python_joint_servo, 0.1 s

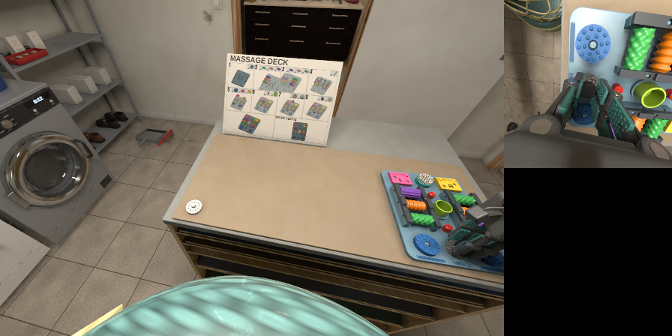R joints 136 80 49 135 -83 -88 142, 492 -377 62, 0 -1 -100, 100 -1 0, 24. Torso joints 532. Camera 125 26 541, 65 23 -73, 34 -94 0
arm.servo_j([2.370, 1.405, 0.852, 2.357, -1.443, -1.543, 2.486])
arm.gripper.move(0.024)
torso.move(0.532)

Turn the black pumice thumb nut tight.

arm.servo_j([2.333, 1.411, 0.894, 2.357, -1.449, -1.548, 2.827])
arm.gripper.move(0.018)
